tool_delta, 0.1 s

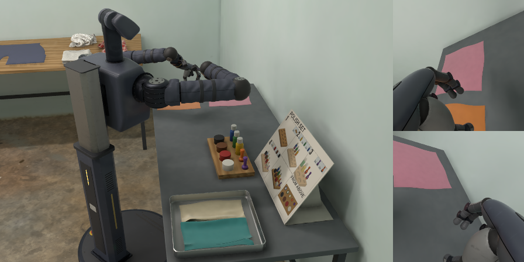R 112 893 1888, 6 100 5, 65 -8 75, 50, tips 15 14 124, 24 79 125, 6 79 125, -10 41 66, -21 40 60. L -35 891 2050, 6 100 5, -82 8 -57, 50, tips 15 -14 125, 24 -79 126, 6 -79 125, -10 -40 66, -21 -39 59. Base. Camera 1070, -1 50 86, 100 1 0

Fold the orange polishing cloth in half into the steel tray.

R499499499500500500501i500501500m500500500r500500500l500500499 L500500500500500500499t500500500i500500500m500500500r500500500l500500499 B500500560
